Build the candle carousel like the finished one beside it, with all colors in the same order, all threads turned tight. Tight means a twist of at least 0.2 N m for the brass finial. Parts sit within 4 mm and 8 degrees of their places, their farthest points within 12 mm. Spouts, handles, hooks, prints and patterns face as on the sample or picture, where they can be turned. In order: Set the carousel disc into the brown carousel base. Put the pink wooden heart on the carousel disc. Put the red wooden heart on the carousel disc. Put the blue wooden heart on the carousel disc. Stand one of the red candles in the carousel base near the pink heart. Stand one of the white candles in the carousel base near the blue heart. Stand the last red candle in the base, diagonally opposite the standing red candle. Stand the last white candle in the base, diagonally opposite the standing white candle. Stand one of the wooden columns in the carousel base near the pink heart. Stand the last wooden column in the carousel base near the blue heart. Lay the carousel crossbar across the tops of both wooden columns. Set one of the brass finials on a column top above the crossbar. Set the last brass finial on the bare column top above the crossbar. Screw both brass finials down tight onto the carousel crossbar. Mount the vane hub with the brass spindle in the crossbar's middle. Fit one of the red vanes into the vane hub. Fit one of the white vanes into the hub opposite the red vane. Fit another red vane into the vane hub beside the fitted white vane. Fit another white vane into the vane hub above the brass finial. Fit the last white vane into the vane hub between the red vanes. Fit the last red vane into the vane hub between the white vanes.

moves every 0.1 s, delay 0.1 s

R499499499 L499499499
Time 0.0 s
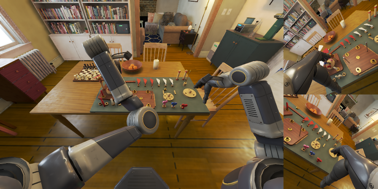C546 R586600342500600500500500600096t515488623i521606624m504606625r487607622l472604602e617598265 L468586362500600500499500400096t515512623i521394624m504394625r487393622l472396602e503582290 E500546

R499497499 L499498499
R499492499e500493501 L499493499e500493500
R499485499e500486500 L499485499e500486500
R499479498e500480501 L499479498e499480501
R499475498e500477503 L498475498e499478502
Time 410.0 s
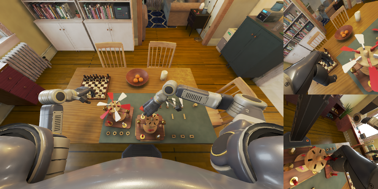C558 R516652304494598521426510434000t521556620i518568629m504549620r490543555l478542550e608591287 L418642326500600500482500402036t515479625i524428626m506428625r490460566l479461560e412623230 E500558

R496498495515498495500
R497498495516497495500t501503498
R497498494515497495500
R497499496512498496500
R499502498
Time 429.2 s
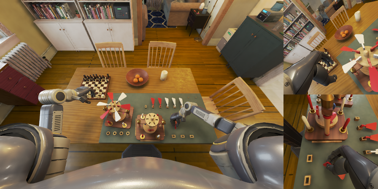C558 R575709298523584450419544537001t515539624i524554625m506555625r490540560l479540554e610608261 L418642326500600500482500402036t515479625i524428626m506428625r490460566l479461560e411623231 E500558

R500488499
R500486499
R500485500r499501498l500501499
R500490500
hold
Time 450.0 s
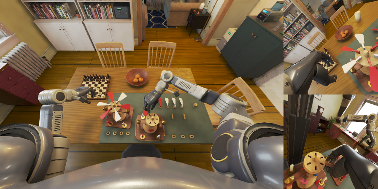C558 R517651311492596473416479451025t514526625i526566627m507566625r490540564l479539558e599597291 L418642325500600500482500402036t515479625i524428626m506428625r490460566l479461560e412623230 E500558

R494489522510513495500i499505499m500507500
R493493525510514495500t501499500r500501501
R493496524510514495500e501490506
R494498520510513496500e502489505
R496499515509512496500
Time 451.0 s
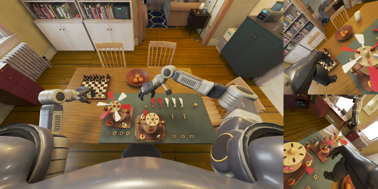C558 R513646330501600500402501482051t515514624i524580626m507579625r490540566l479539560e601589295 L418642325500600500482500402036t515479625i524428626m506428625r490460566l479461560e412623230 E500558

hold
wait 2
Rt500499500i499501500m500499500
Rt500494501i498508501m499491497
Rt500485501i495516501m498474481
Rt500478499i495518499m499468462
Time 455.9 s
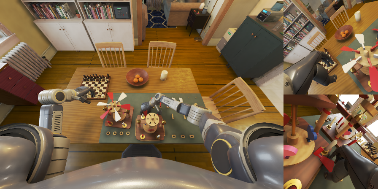C558 R512712329500600500402500483032t515514624i515579625m506543574r490540566l479539560e575617287 L418642325500600500482500402036t515479625i524428626m506428625r490460566l479461560e411623230 E500558

Rt500504500i500495500
Rt500503500i500495500
Rt500503500i500495500
Rt500503500i500495500
Rt500501500i500498500
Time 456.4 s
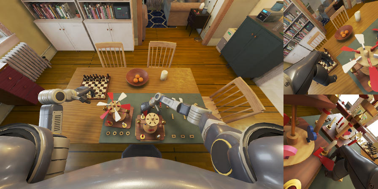C558 R512712329500600500402500483022t515520624i515571626m506543574r490540566l479539560e575617287 L418642325500600500482500402036t515479625i524428626m506428625r490460566l479461560e411623230 E500558

Rt500506499i500494499m500500498r500500498l500500498
Rt500508499i501492498m500500497r500500497l501500497
Rt500510499i501491498m500500497r500500497
Rt501508499i501493499m500500497r500500497l501501497
Rt500502500i500498500m500500497r500500497
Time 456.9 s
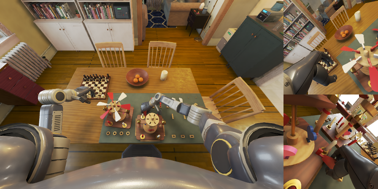C558 R512712329500600500402500483010t515529623i516563624m506543571r490540563l479539557e575617287 L418642325500600500482500402036t515479625i524428626m506428625r490460566l479461560e411623230 E500558

Rt499500501i499501501m500500504r500500503l500500503
Rt499500501i499500501l500499504
Rt500503501
Rt500504500i500497500
R501497499t500505500i500496500
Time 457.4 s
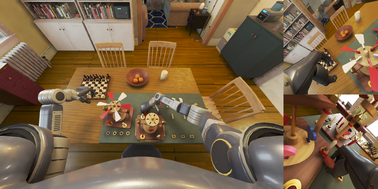C558 R512712329500600500402500483007t515531624i515562625m507543574r490540566l479539559e575617287 L418642325500600500482500402036t515479625i524428626m506428625r490460566l479461560e411623230 E500558

R501495499t500505500
R501493501t500504500i500496500
R500491502t500504500i500496500
R499489504t500505500i501496500
R500492503i501496500
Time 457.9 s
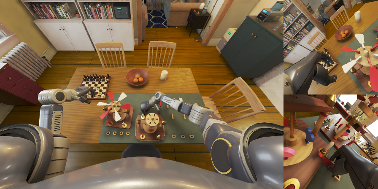C558 R511709330500600500401500483000t515538624i516556625m507543574r490540566l479539560e577617287 L418642325500600500482500402036t515479625i524428626m506428625r490460566l479461560e411623230 E500558

Rt500505500i501496500
Rt500503499i500497499
R502497500t501508497i501493497m500500497r500500498l500500498
R506490502501502502500t501511495i501489495r500500497
R514483505502504503500m500500497r500500497l501500497
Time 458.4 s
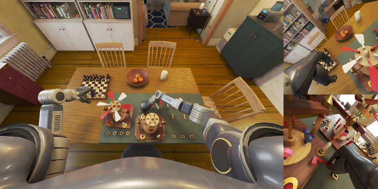C558 R512707331499600500401499483000t515541624i516554625m507544573r490540565l479539558e577616288 L418642325500600500482500402036t515479625i524428626m506428625r490460566l479461560e412623230 E500558

R525481511502506503500t501511496i502489496m500500497r500500497
R534481517502506503500m500500497r500500497l501501497
R541483520502506504500m500500497r500500497e521494492
R545485521502506504500e519493494
R546486521503505504500m500500497r500501497l500500498e515494495
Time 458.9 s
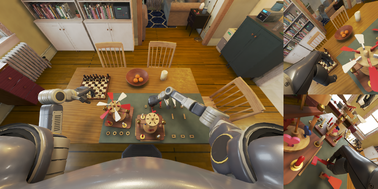C558 R528697339493600504400493494000t515541624i516554625m507544568r490540560l479540554e589614282 L418642326500600500482500402036t515479625i524428626m506428625r490460566l479461560e411623230 E500558

R547486519503505504500e514494494
R549488512502506503500m500500497l500501498e515496491
R550492502502506503500t502511496m500500497r499501498e516498485
R547498487502506503500e517503474
R543503474502506504500m500501498r500501499l500501499e517507463
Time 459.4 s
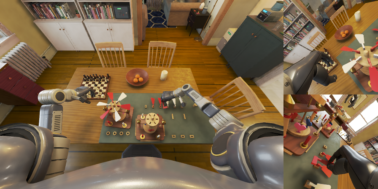C558 R554691345487599510401487504000t515541624i517554625m507544564r490542557l479541552e598612276 L418642325500600500482500402036t515479625i524428626m506428625r490460566l479461560e411623230 E500558

R535507463502505504500e513511455
R528510457503505503500e507512450
R522513453502506503500e500512448
R519514452502506503500e495512450
R517515454502505504500e491510455
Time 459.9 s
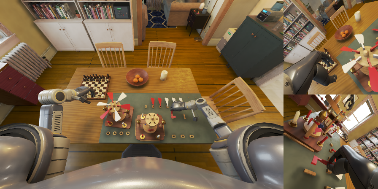C558 R570697324482597516403479514000t515541624i517554625m507545562r490542556l478542551e603618251 L418642326500600500482500402036t515479625i524428626m506428625r490460566l479461560e411623231 E500558

R516516458502505504500e488508463
R513517466501506503500e487507473
R509518475501506503500e488506484
R506517485501505503500e491506494
R503513493501503502500
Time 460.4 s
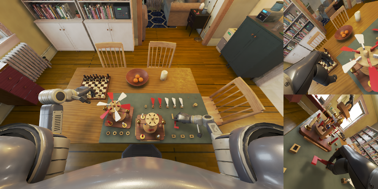C558 R577706307477595523407472523000t515541624i517554625m507545562r490542556l478542551e597622233 L418642326500600500482500402036t515479625i524428626m506428625r490460566l479461560e411623231 E500558

R501507498501502501500
hold
hold
R502504499498500506500
R503509499496500511500
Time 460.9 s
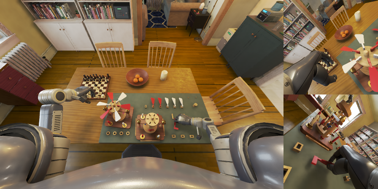C558 R578709306475594524408469525000t515541624i517554625m507545562r490542556l478542551e595624233 L418642326500600500482500402036t515479625i524428626m506428625r490460566l479461560e411623231 E500558

R501509500497500509500
R500506500
hold
hold
R499501499
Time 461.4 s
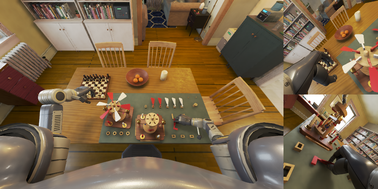C558 R578712306466592521412461527000t515541624i517554625m507545562r490542556l478542551e596624242 L418642326500600500482500402036t515479625i524428626m506428625r490460566l479461560e411623231 E500558

hold
Rt502508498i501491497
Rt500503499i500497499
Rt500499500i500501500
Rt500498500i500502500
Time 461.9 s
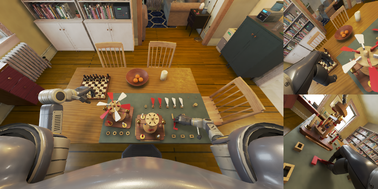C558 R578712306466592521412461527000t515540624i516554625m507545562r490542556l478542551e596624243 L418642326500600500482500402036t515479625i524428626m506428625r490460566l479461560e411623231 E500558

Rt500497500i500503500
R500500499t500496500i499504500
Rt500488500i499512500m500499505r500500503l500499501
Rt500480500i499519500m500499504r500499504l501498505
Rt500476500i499523500m500499507r500498507l500499504
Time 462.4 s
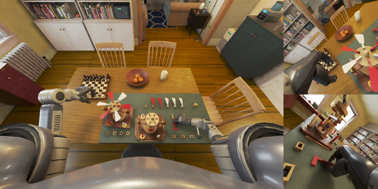C558 R578712306466592521412461527008t515531624i515564625m507544565r490542558l478541552e595624243 L418642326500600500482500402036t515479625i524428626m506428625r490460566l479461560e411623231 E500558

Rt501477500m500500506l500499503
Rt500478500m499500506r500499505l500500502
Rt501478500r500500502
Rt501478500m500500502r500500502l500500502
Rt501478500
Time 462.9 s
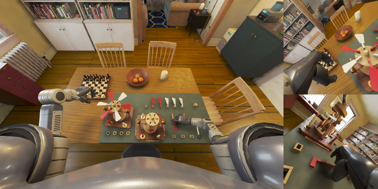C558 R578711306466592521412461527032t515517623i515584625m506543573r490540565l478540557e596624242 L418642326500600500482500402036t515479625i524428626m506428625r490460566l479461560e412623231 E500558

Rt501478500m500500501l500500502
Rt501477499
R503505497499500499500t501476499l501499501
R503505498498500497500
R503504498496500494500t501477498
